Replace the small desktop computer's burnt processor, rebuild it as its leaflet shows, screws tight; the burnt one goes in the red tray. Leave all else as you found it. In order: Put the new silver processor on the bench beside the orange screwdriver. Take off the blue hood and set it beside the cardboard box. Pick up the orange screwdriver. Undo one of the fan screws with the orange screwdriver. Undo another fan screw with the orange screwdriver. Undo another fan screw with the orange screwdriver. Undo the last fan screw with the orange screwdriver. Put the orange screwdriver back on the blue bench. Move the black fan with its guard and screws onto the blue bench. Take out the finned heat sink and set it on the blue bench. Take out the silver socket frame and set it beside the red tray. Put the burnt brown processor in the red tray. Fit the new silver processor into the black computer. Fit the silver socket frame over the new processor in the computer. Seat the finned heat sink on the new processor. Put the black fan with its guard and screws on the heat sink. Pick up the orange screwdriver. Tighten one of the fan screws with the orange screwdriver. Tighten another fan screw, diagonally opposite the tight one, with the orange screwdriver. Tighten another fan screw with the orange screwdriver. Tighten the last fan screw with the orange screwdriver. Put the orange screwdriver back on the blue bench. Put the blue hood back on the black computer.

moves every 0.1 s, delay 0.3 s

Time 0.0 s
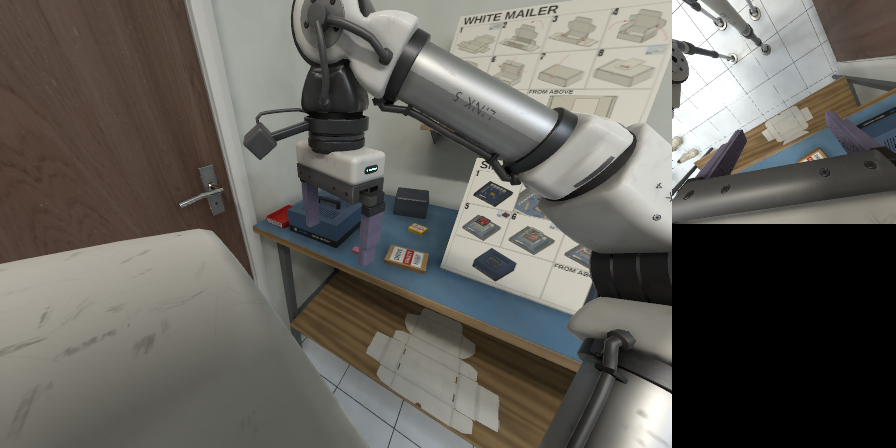C531 R500548315499600500438499578110e572533282 E551530

hold
R500499500
R500495500e500495500
R500490500e500489500
R500484500e500484500
R500481500e500481500
R500476500e499478500
R500474500e498476500
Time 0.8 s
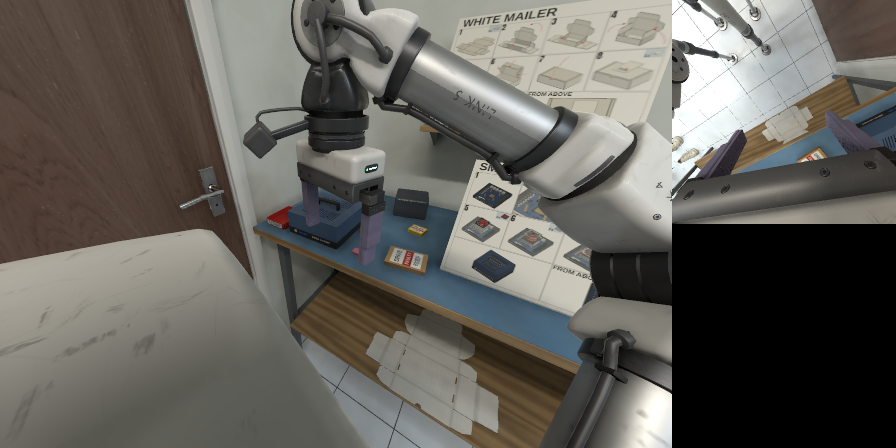C531 R500548315499600500438499578110e572533282 E551530

R500475500e498477500
R500479500e500479500
R500479500e500479500
R500479500e500479500
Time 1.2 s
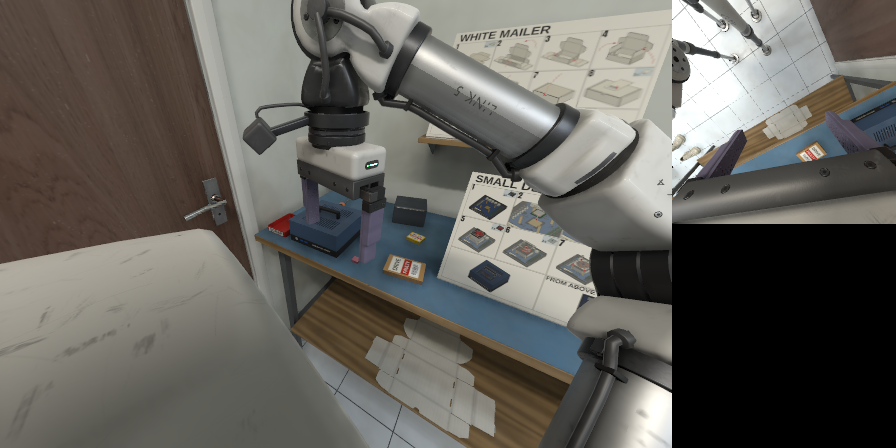C531 R500547315499600500438499578110e571533282 E551530

R500479500e500479500
R500480500e500479500
R500479500e500479500
R500479500e500479500
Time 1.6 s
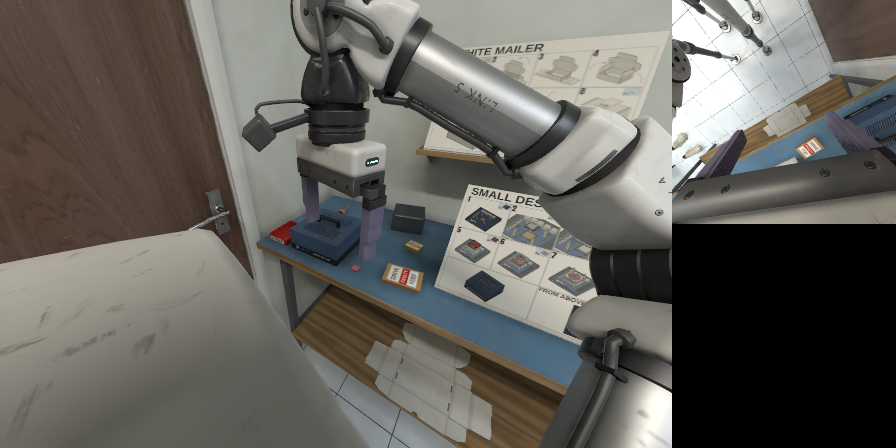C531 R500546315499600500438499578110e571532282 E551530

R500480500e500479500
R500479500e500479500
R500480500e500480501
R500479500e500479501
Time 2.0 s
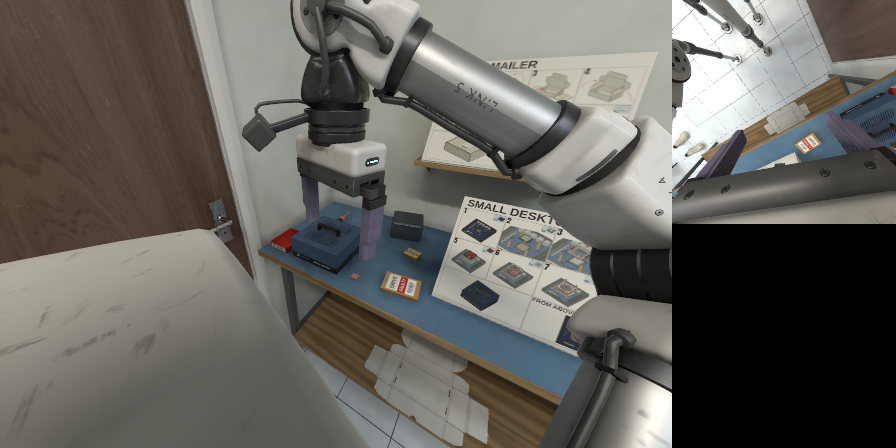C531 R500546315499600500438499578110e571532282 E551530

R500479500e500478500
R500477500e500477500
R500477500e500477500
R500478500e500477500
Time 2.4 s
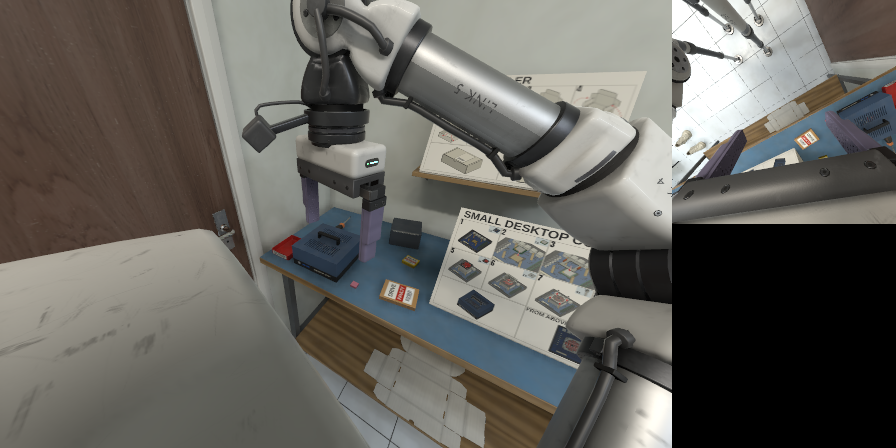C531 R500547315499600500438499578110e571533282 E551530

R500479500e500478500
R500479500e500478500
R500479500e500478500
R500482500e501480500
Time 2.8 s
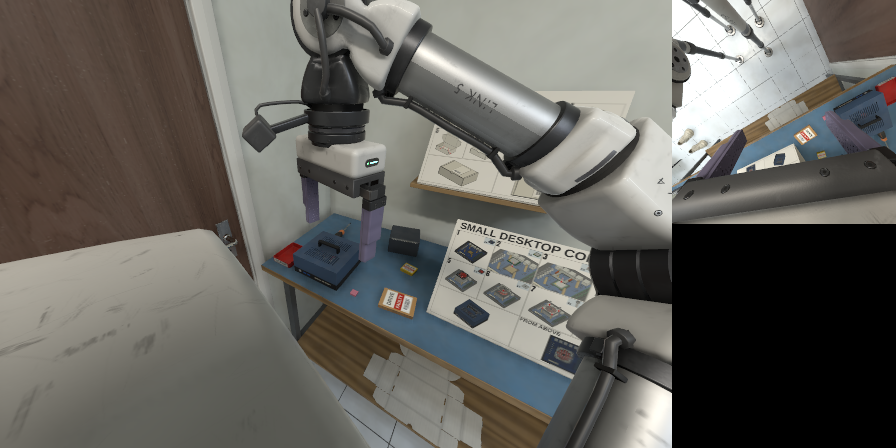C531 R500547315499600500438499578110e571533282 E551530

R500486500e502483500
R500491500e501489500
hold
hold
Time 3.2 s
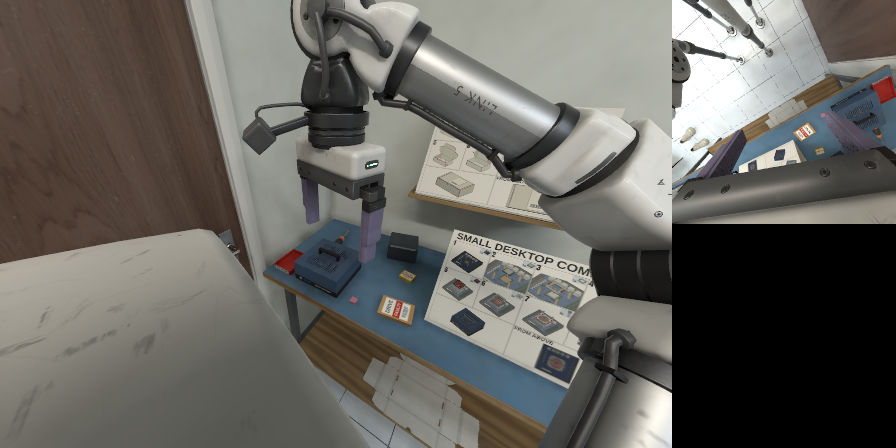C531 R500547315499600500438499578110e571533282 E551530

hold
hold
E497502
E479511
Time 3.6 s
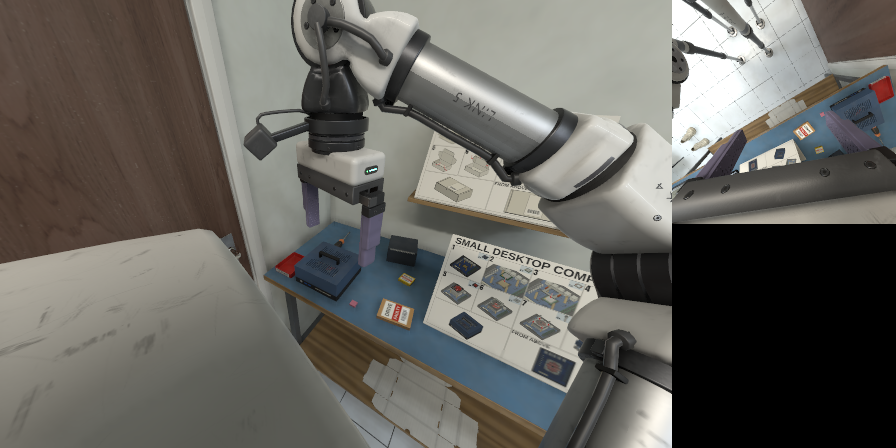C531 R500548315499600500438499578110e572533282 E551530

E452526
E427540
E420544
E436535
hold
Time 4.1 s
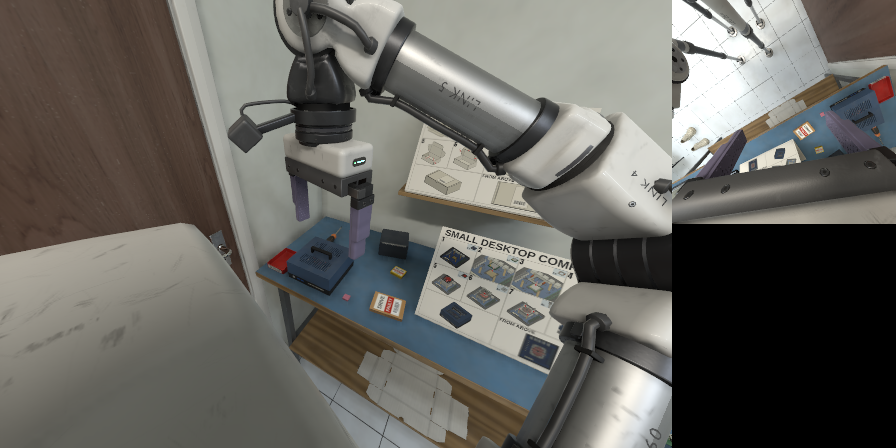C533 R494547315499600500433499574110e568532287 E547532

hold
hold
hold
hold
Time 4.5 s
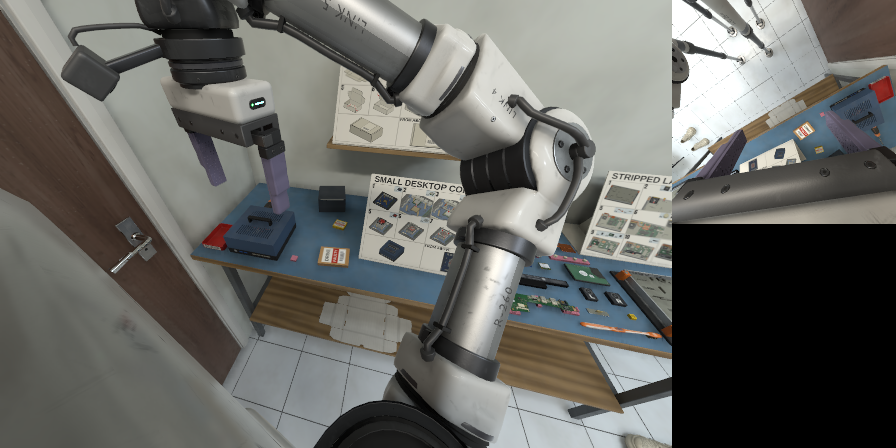C542 R469544311499600500415499552110e548529304 E531541

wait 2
R501500501
R503502503500502500500
R507504507500506500500
R512507512500510500500
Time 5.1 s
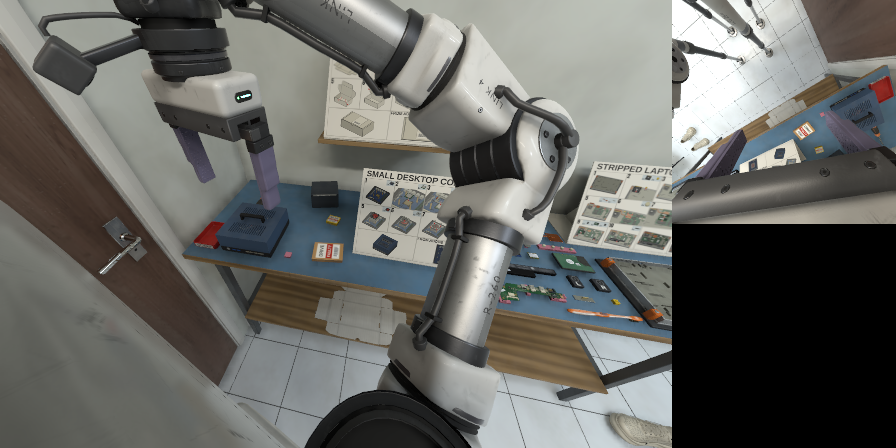C542 R468543311499600500414499550110e546528305 E530542

R518510516500514500500e519503490
R525513520500517500500e524504486
R531516523500520500500e528505483
R537519524500523500500e531507480
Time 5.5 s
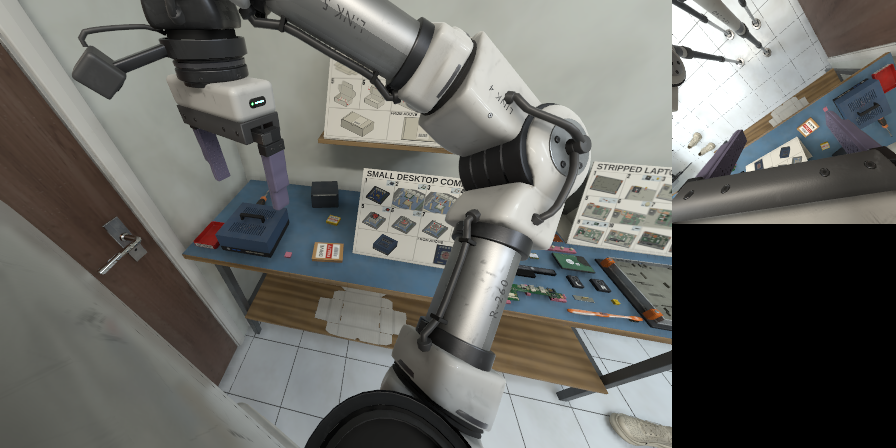C542 R471545314499600500419499559110e549529304 E530542

R543521524500526499500e534508475
R549523523501528499500e534508471
R555524520501530500500e535509466
R560526516500531500500e535510461
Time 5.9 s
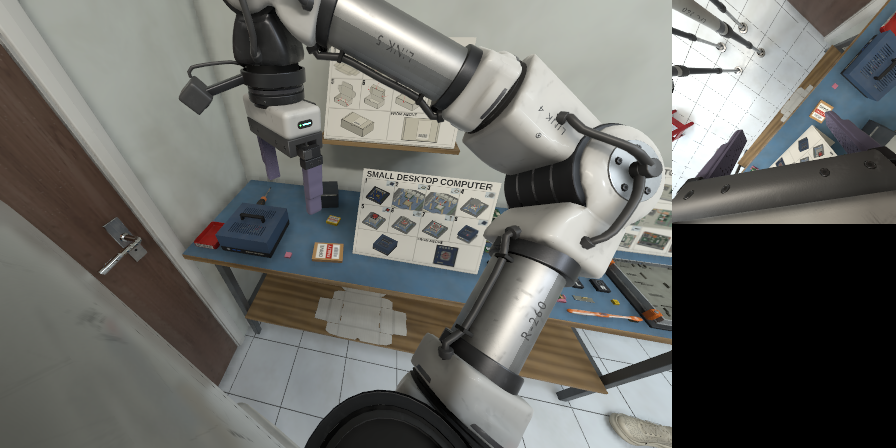C542 R485553324499600500441500581110e561532298 E530542

R563527512500531499500e532510457
R565527507500532499500e529510454
R565527500500532499500e527510452
R565527494500531500500e523510450
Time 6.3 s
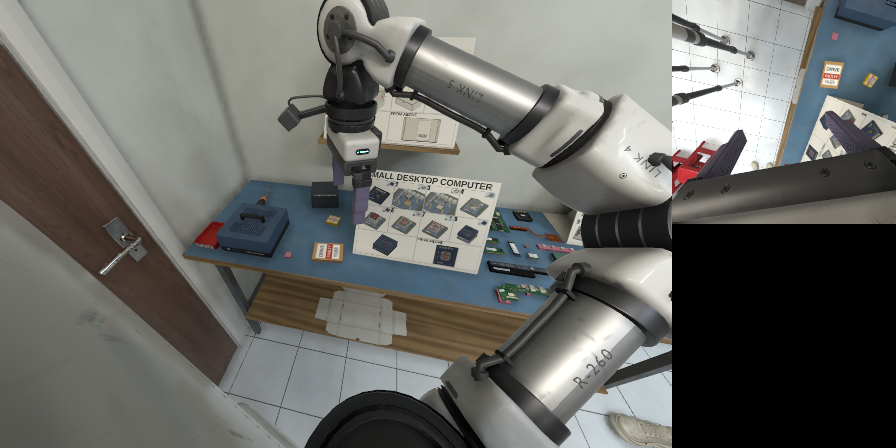C542 R509564331499600500481500598110e575536284 E530542

R562527490501529500500e519510449
R558526485500528499500e514510451
R553524482500526499500e510509453
R547522480500524500500e507508456
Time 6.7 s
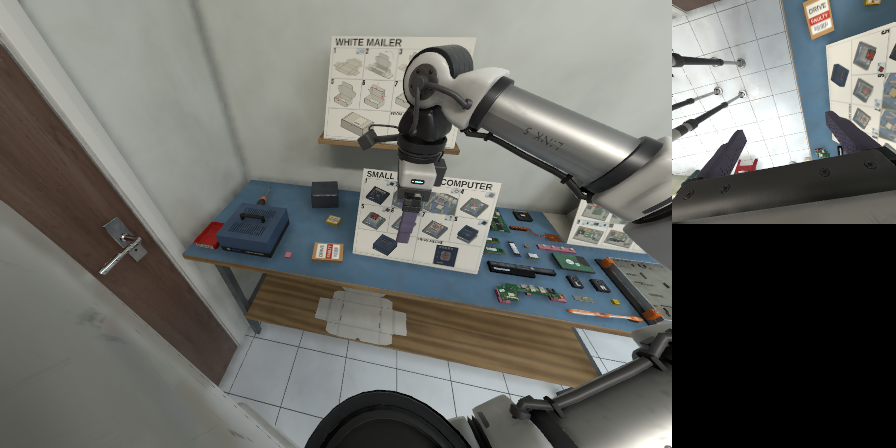C542 R536575331500600500526500597110e586540264 E530542

R542519480500521500500e504507460
R535517480500518500500e502506465
R528515482500515499500
R521511485500512499500
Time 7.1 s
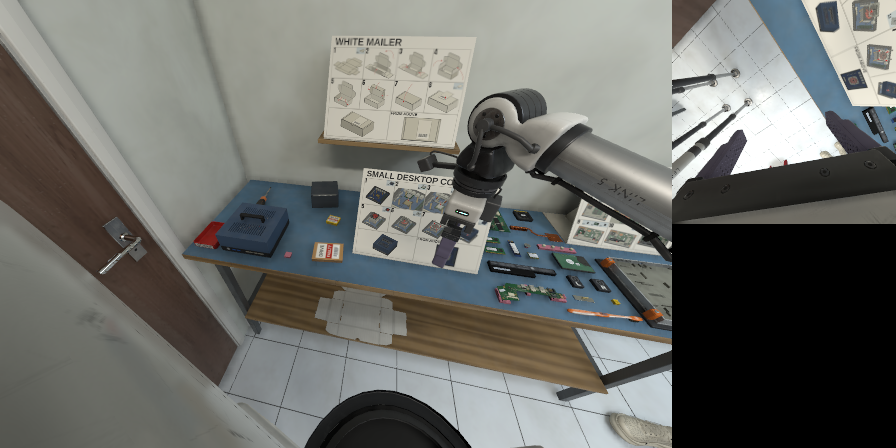C542 R557585323500600500559500581110e591544244 E530542

R515508489500509500500
R509505494500505500500
hold
hold
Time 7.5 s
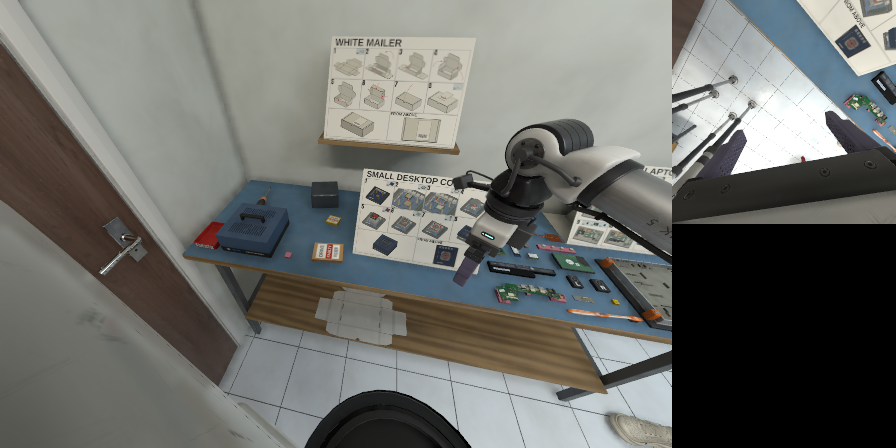C542 R568591316500600500575500567110e592547231 E530542

hold
B501501502
B504505508
B509511518
R499500501 B515518528
